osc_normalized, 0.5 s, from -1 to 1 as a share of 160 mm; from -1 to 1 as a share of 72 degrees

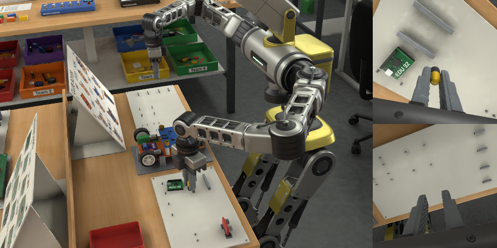R 378 -342 151, 0 0 -100, -19 -98 0, 23. L 440 226 49, 0 0 -100, -29 96 0, 15. Base. Camera 769 1293 948, -25 -81 -53, -95 32 -5

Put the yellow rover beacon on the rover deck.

[0.000, 0.000, 0.000, 0.000, 0.000, 0.000, 0.58, 0.009, -0.542, 0.305, 0.003, -0.003, 0.246, 1.00, 0.000, 0.000, 0.000]
